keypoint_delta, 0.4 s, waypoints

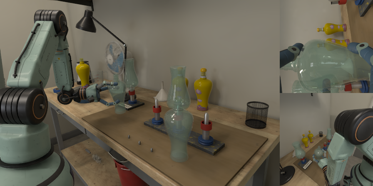R -141 259 923, 100 1 9, -5 82 57, 93, tips 0 -54 147, 46 25 147, -49 29 147. Base. Camera 419, -2 29 96, 100 7 0

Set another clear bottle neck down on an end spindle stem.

R511469491497558459503441515t500521497i469489494m533478493 B500500500
